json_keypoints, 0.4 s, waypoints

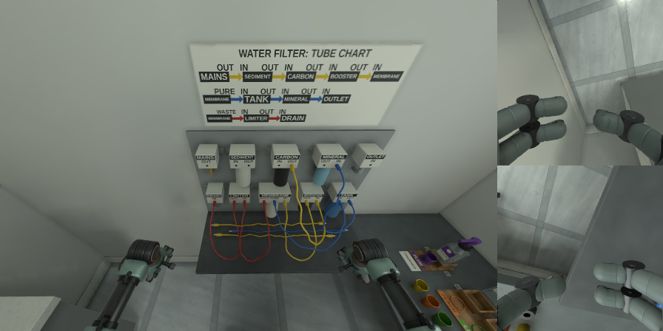R 378 -425 84, 10 -18 -98, 92 40 2, 23, tips 0 -21 129, 12 20 130, -12 19 130. L 391 369 73, 15 14 -98, -94 34 -10, 22, tips 0 20 130, 12 -19 131, -12 -19 131. Base. Head 0 41. Camera 135 0 861, 76 0 -66, 0 -100 0
{"right": {"points": [366.2, -403.4, 200.9, 358.6, -433.8, 83.1, 398.0, -416.6, 84.0], "thumb": [0.0, -20.5, 129.4], "index": [11.5, 19.6, 130.2], "middle": [-11.5, 19.5, 130.2]}, "left": {"points": [372.9, 352.2, 190.6, 371.7, 376.4, 71.2, 410.8, 362.3, 75.2], "thumb": [0.0, 19.9, 129.7], "index": [11.5, -18.9, 130.6], "middle": [-11.5, -19.1, 130.5]}, "base": [0.0, 0.0, 0.000], "head": [0.001, 0.714]}

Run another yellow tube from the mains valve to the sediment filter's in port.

{"right": {"points": [366.2, -404.2, 200.3, 358.8, -434.9, 82.5, 398.2, -417.6, 83.4], "thumb": [0.0, -21.8, 129.9], "index": [11.5, 19.4, 130.2], "middle": [-11.5, 19.9, 130.1]}, "left": {"points": [373.1, 350.5, 190.8, 371.8, 375.3, 71.5, 411.5, 360.7, 75.6], "thumb": [0.0, 19.8, 130.1], "index": [11.5, -18.6, 130.6], "middle": [-11.5, -18.4, 130.7]}, "base": [28.8, -96.7, 0.000], "head": [0.006, 0.732]}
